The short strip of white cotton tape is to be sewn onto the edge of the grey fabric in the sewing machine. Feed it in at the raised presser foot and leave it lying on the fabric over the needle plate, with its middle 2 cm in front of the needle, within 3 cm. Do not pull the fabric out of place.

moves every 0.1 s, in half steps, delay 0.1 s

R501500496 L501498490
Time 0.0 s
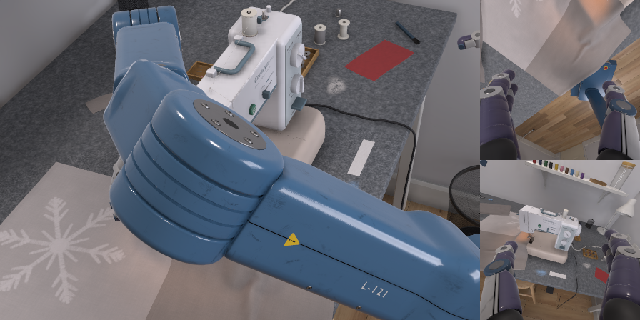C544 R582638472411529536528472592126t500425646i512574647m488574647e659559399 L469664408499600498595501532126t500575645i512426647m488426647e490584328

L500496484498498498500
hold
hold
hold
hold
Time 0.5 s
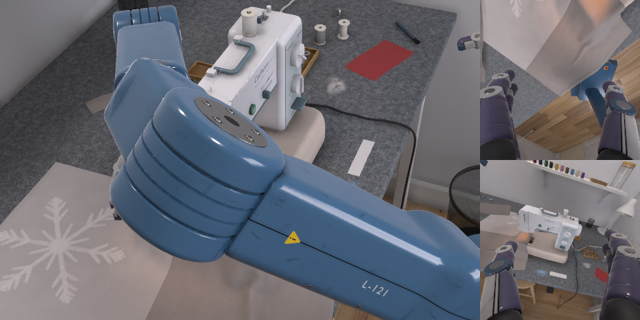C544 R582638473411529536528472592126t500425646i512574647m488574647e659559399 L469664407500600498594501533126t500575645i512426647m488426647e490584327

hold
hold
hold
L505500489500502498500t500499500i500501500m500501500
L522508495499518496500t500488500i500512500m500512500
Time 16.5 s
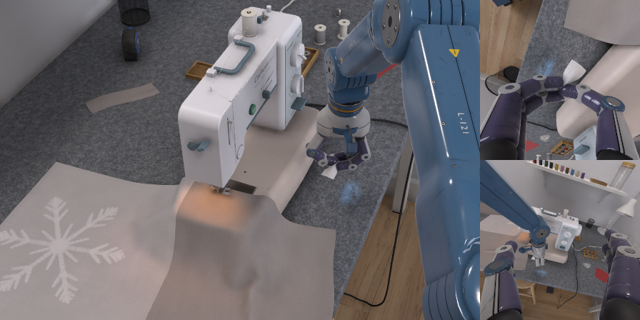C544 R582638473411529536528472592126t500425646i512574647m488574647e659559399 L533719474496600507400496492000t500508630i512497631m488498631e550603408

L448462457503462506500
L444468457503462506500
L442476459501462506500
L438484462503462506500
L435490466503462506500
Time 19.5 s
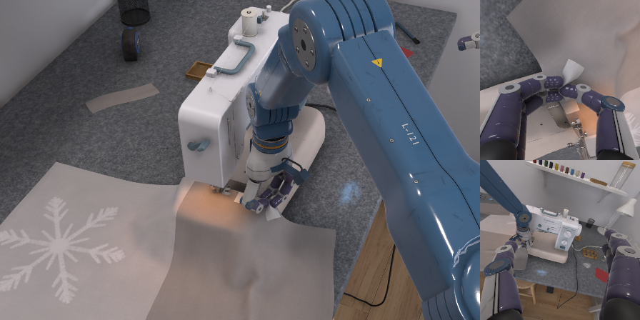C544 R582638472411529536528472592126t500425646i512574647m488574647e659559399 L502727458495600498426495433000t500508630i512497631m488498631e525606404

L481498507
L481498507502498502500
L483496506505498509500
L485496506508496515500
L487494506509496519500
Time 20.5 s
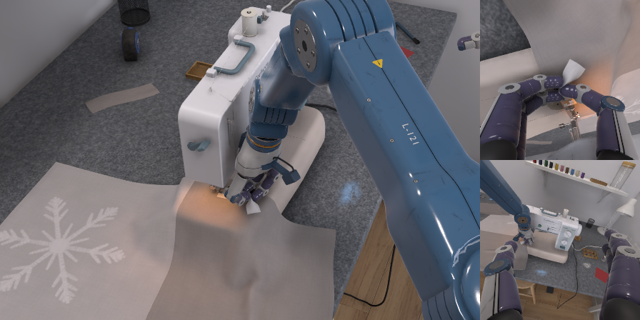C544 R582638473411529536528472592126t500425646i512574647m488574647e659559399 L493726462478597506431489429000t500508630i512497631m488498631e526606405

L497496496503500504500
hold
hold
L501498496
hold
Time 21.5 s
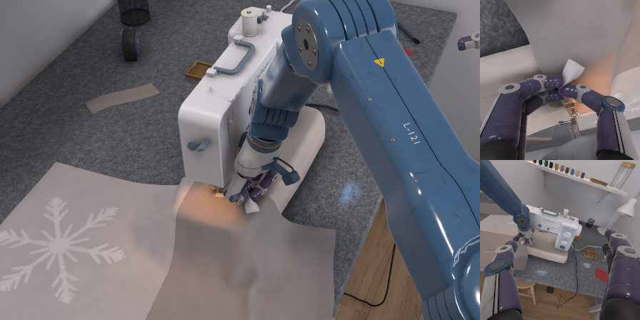C544 R582638473411529536528472592126t500425646i512574647m488574647e659559399 L493726462477597507431489429000t500509629i512496630m488497631e526606405

Lt500513500i500483500m500483499
Lm500485500
Lt500506501
hold
Lt500501500m500499500
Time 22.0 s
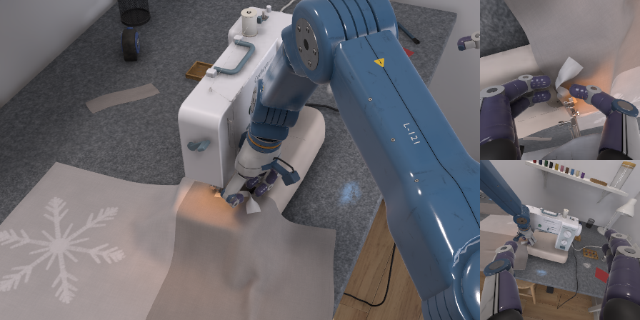C544 R582638473411529536528472592126t500425646i512574647m488574647e659559399 L493726462477597507431489429026t500522630i512479630m488479630e526606405

hold
hold
L505488493
L518464487498504502500
L536444481496502503500
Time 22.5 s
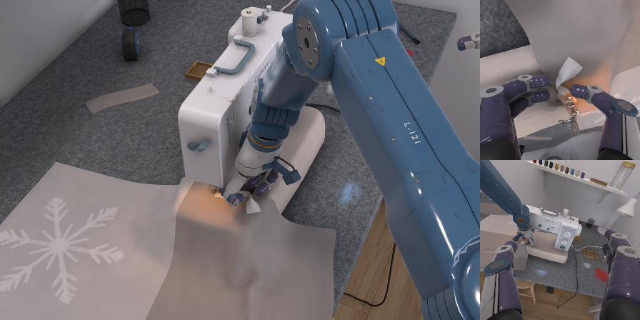C544 R582638473411529536528472592126t500425646i512574647m488574647e659559399 L494724462476597507430488429026t500522629i512479630m488479630e527603404

L549438475498494500500
L555444470500482500500
L559450470500476500500
L562456469498472500500
L564460469500472498500
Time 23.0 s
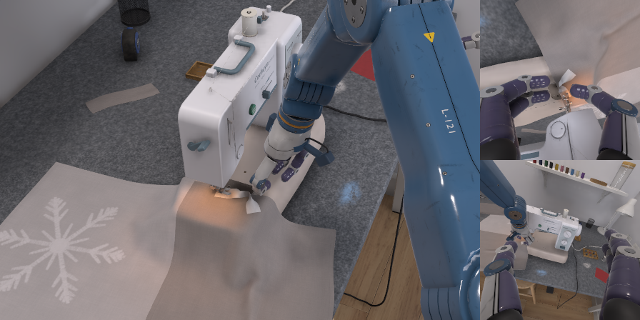C544 R582638472411529536528472592126t500425646i512574647m488574647e659559399 L508710455475597503441487420027t500522629i512479630m488479630e542590400

L557466472500476498500
L534482483
hold
L502500498
hold
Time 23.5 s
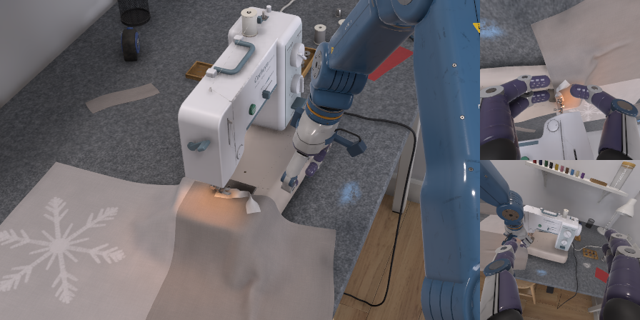C544 R582638472411529536528472592126t500425646i512574647m488574647e659559399 L515706452475597500450487414027t500522629i512479630m488479630e550586398

hold
hold
L508496497
hold
hold
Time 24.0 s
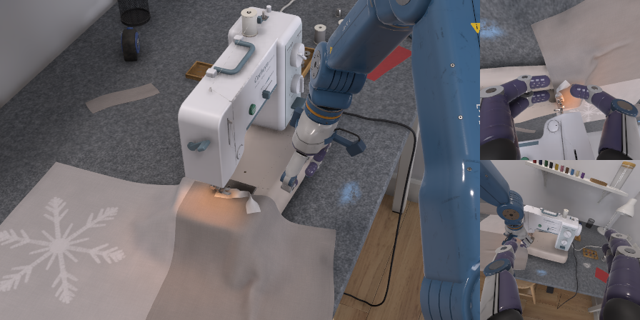C544 R582638472411529536528472592126t500425646i512574647m488574647e659559399 L515706452475597500450487414027t500522629i512479630m488479630e550586398

L504498497
hold
hold
hold
hold
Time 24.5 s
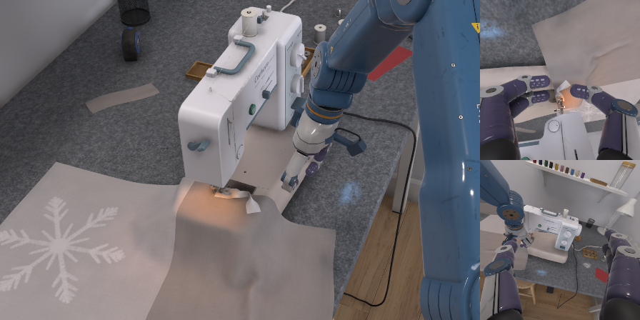C544 R582638472411529536528472592126t500425646i512574647m488574647e659559399 L515706452475597500450487414027t500522629i512479630m488479630e550586398

hold
hold
hold
hold
hold
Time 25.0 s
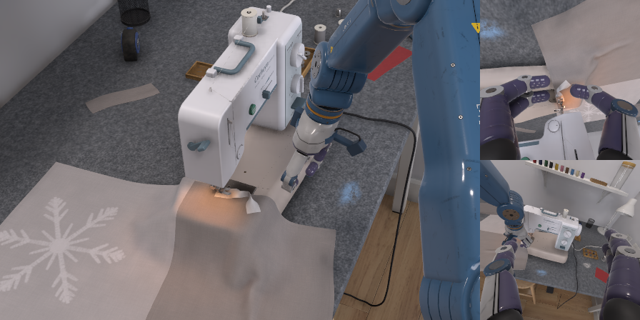C544 R582638473411529536528472592126t500425646i512574647m488574647e659559399 L515706452475597500450487414027t500522629i512479630m488479630e550586398

done
